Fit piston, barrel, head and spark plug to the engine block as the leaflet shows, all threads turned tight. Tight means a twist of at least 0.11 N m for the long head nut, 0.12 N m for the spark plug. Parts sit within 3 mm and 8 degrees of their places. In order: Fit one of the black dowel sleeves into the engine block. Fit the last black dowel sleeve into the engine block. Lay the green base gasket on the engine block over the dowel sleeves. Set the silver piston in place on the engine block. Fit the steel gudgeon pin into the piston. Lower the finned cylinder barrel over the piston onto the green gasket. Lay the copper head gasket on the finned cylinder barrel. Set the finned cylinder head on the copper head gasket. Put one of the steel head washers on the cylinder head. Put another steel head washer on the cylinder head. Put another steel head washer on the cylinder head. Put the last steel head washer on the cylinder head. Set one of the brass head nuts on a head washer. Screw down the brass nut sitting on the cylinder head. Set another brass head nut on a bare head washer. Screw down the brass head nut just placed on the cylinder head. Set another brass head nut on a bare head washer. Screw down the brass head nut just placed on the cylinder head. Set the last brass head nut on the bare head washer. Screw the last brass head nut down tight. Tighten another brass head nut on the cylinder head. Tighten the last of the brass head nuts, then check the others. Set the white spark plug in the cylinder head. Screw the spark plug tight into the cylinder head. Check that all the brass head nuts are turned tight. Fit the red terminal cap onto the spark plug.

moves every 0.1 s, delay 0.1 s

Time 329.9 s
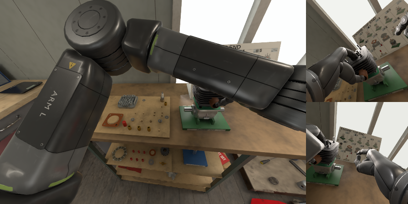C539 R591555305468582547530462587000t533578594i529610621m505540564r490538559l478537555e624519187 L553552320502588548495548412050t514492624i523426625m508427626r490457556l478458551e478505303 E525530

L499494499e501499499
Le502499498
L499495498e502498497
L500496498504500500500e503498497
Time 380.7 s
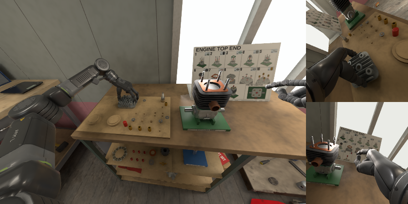C539 R592555306468582547530462587000t533578594i529610621m505540564r490538559l478537555e625519187 L456590370499600500401499513095t515510624i524400626m506401625r490460561l479461556e400552309 E525530

hold
Lt502452501r500499497l500499498
L500496499
L500491499
L502481498r500499498l500499498
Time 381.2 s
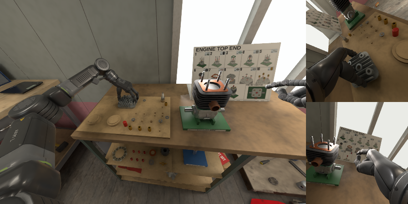C539 R592555306468582547530462587000t533578594i529610621m505540564r490538559l478537555e625519187 L456590370499600499401499513094t515510624i524400626m506401625r490459558l479460553e400552309 E525530

L506471497e503489502
L518465492e505488502
L530465488r499498499e508487504
L539465485
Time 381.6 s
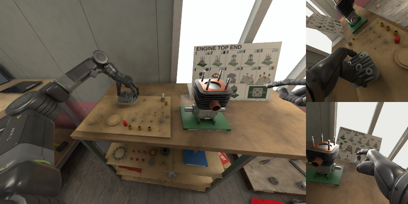C539 R591555305468582547530462587000t533578594i529610621m505540564r490538559l478537555e625519187 L462578367500600500401500513094t515510624i524400626m506401625r490458556l478459551e402548309 E525530

L542466484500499500500
L542465483
L541466483
L542466483
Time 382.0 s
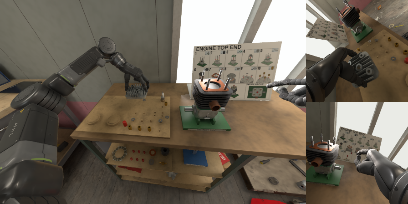C539 R591555305468582547530462587000t533578594i529610621m505540564r490538559l478537555e625519187 L479565361500600500401500512094t515510624i524400626m506401625r490457556l478459551e408543313 E525530

L542466484500499500500e522482508
L542466484e525481508
L541465484500499500500e528480508
L541466483e528480506
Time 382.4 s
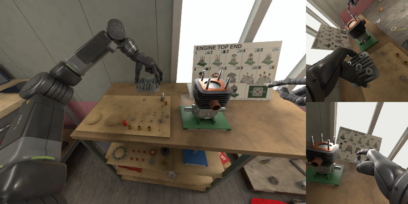C539 R591555305468582547530462587000t533578594i529610621m505540564r490538559l478537555e624519186 L494554356500600500401500511094t515510624i524400626m506401625r490457556l478459551e415537316 E525530

L541467483500499500500
L541468484
L541465484
L540466484501499500500
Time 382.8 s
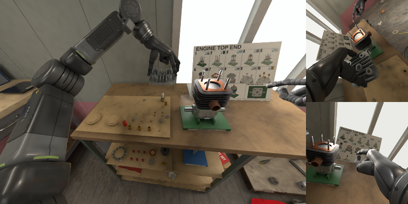C539 R591555305468582547530462587000t533578594i529610621m505540564r490538559l478537555e624519187 L512540349499600499401499510094t515510624i524400626m506401625r490457556l478459551e431527319 E525530

L540466483e538475497
L541466483e540475494
L541467483500499499500t503453502e542477493
L543474483e543482492
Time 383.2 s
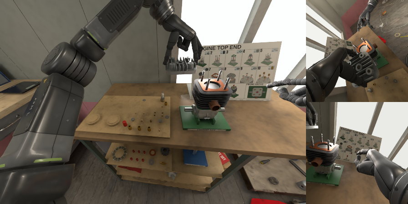C539 R591555305468582547530462587000t533578594i529610621m505540564r490538559l478537555e624519187 L527529343499600500400499509094t515510624i524400626m506401625r490457556l478459551e442520318 E525530

L545483482500499500500e543485490
L545498482e538494492
L543510483e532501495
L535516486e524506498
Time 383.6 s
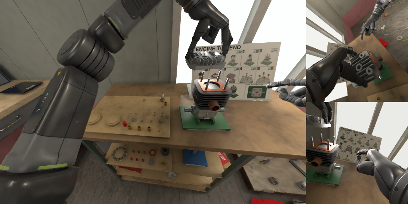C539 R591555305468582547530462587000t533578594i529610621m505540564r490538559l478537555e624519187 L548526336499600500400499508094t517511624i524400626m506402625r490457556l478459551e462514314 E525530

L525513490t500453502m499526498e517505498
L512507494e509503499
hold
hold
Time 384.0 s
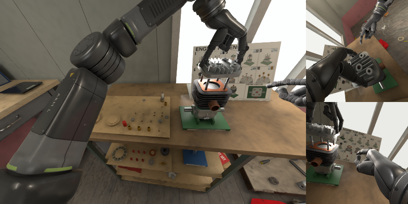C539 R591555305468582547530462587000t533578594i529610621m505540564r490538559l478537555e624519187 L555531333499600500400499508094t516511624i523400626m506402625r490457556l478459551e466516314 E525530

L498497499
L499497499500499500500
hold
hold
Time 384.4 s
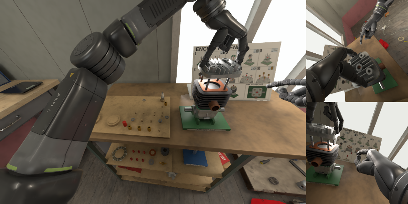C539 R591555305468582547530462587000t533578594i529610621m505540564r490538559l478537555e624519187 L555531333499600500400499508094t516511624i523401626m506402625r490457556l478459551e466516314 E525530

L498501499501501500500t499453502
L497505499
L497506500
L498505500
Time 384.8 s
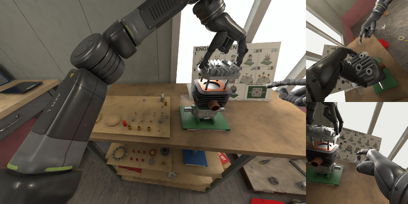C539 R591555305468582547530462587000t533578594i529610621m505540564r490538559l478537555e624519187 L555532333499600500400499508094t515511624i523401626m506402625r490457556l478459551e465516314 E525530

L499504500
L498504499
L498502499500500501500
hold
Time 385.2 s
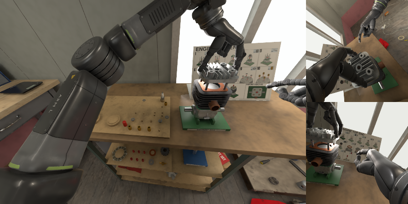C539 R591555305468582547530462587000t533578594i529610621m505540564r490538559l478537555e624519187 L555535333499600500400499508094t515511623i523401626m506402625r490457556l478459551e465518315 E525530

hold
hold
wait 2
L497497499
hold
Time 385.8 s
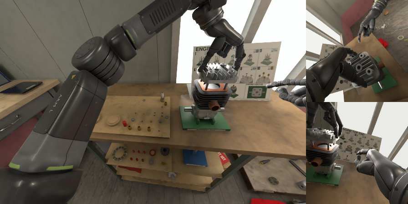C539 R591555305468582547530462587000t533578594i529610621m505540564r490538559l478537555e624519187 L555535333498600500400498508094t515511623i523401626m506402625r490457556l478459551e465518315 E525530

L497497500
hold
hold
L497504499
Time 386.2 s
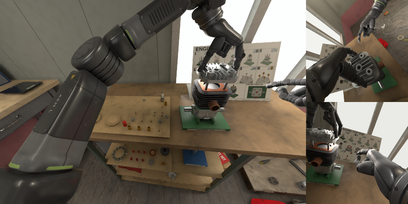C539 R591555305468582547530462587000t533578594i529610621m505540564r490538559l478537555e624519187 L554535333498600500400498508094t515511624i523401626m506402626r490457556l478459551e464518315 E525530

L497510499
L498514500
L498514500
L498512500
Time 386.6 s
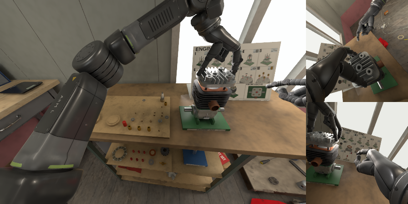C539 R591555305468582547530462587000t533578594i529610621m505540564r490538559l478537555e624519187 L554540333498600500400498508094t515510624i523401626m506402626r490457556l478459551e463520317 E525530

L497510499e495504502
L498508500e497503501
L498506500e499503501
L498504500e500504501
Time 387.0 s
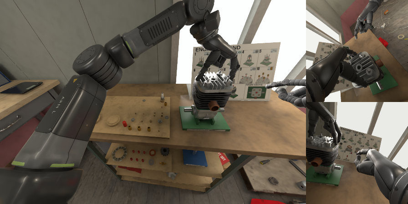C539 R591555306468582547530462587000t533578594i529610621m505540564r490538559l478537555e624519187 L554544333498600500400498508094t515510624i523401626m506402625r490457556l478459551e461522318 E525530

Le499501500
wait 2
L497502500t500466504i499516503m500520499
Lt500489502i500505501m500507500
Lt500501500i500501500m500499500
Li500499500m500499500
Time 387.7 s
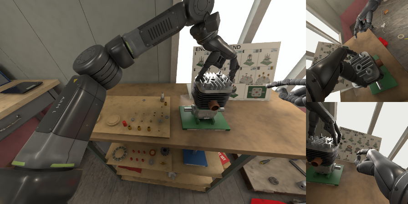C539 R591555306468582547530462587000t533578594i529610621m505540564r490538559l478537555e624519187 L554544333498600500400498508095t515511623i523399626m506401626r490457556l478459551e461522318 E525530

Lt500501500m500499500
hold
hold
hold
